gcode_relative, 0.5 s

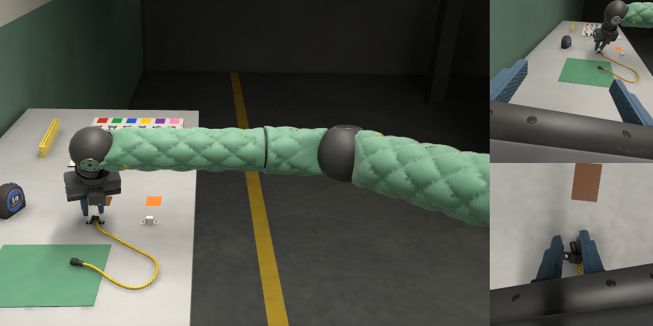R 1037 -123 26, 42 -21 -88, -44 -90 1, 23. L 710 319 194, 80 -59 -11, -60 -77 -19, 110. Camera 83 475 629, 59 -70 -41, -75 -66 3

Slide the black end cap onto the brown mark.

T1 G91 G1 X0.5 Y-1.0 Z-8.8 A0.1 B0.4 C0.1 S7.0
T2 G91 G1 X0.1 Y-0.4 Z0.0
